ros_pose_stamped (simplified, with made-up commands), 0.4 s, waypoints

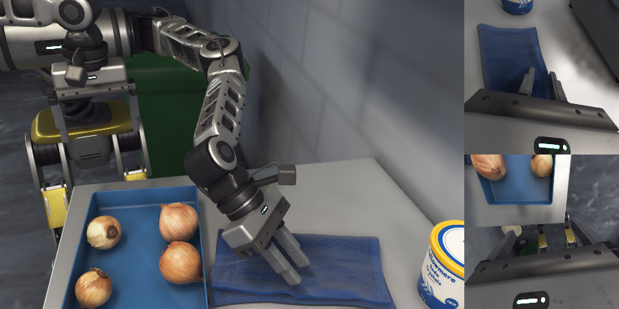R 401 44 1050, 0 0 -100, 0 -100 0, 110. L 712 284 931, 54 47 -70, 66 -75 0, 28. Camera 1035 47 1390, -78 31 -55, 36 93 2
right_pose: {position: {x: 0.4013, y: 0.0445, z: 1.0502}, orientation: {x: 1.000, y: -0.001, z: 0.000, w: 0.000}}
right_gripper: {position: 0.1100}
left_pose: {position: {x: 0.7121, y: 0.2842, z: 0.9307}, orientation: {x: -0.862, y: -0.326, z: -0.364, w: 0.137}}
left_gripper: {position: 0.0280}

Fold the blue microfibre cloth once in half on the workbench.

right_pose: {position: {x: 0.4012, y: 0.0443, z: 1.0504}, orientation: {x: 1.000, y: 0.000, z: 0.000, w: 0.000}}
left_pose: {position: {x: 0.7255, y: 0.2839, z: 0.9050}, orientation: {x: -0.861, y: -0.326, z: -0.365, w: 0.136}}
